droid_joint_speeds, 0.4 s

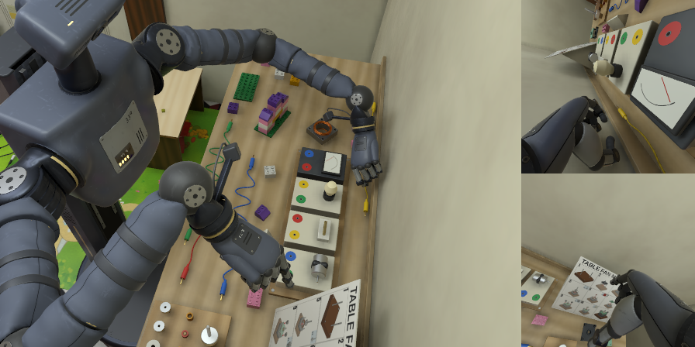R joints 105 46 -70 112 77 -99 62, 508 -191 389, 0 0 -100, 100 0 0, 72, tips 15 -12 123, 15 105 124, 6 44 74, -10 40 66, -21 39 60. L joints 48 56 -51 76 107 -51 -103, 632 322 71, 57 1 -82, -2 100 0, 16, tips 17 -26 106, 17 -69 108, 6 -44 74, -10 -40 66, -21 -39 60. Torso joints 684. Base. Camera 620 -492 1104, -21 55 -81, 91 41 4

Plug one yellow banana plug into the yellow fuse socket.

[0.00, 0.00, 0.00, 0.00, 0.00, 0.00, 0.00, 0.25, 0.000, 0.000, 0.000, 0.000, 0.000, 0.000, 0.000, 0.000, 0.000, 0.000, 0.000, 0.000, 0.000, 0.000, 0.000, -0.08, -0.21, 0.13, -0.43, 0.23, -0.22, -0.74, 0.84, 0.000, 0.000, 0.000, 0.000, 0.000, 0.000, 0.000, 0.000, 0.000, 0.000, 0.000, 0.000, 0.000, 0.000, 0.000, 0.000, 0.000, 0.000, 0.000]
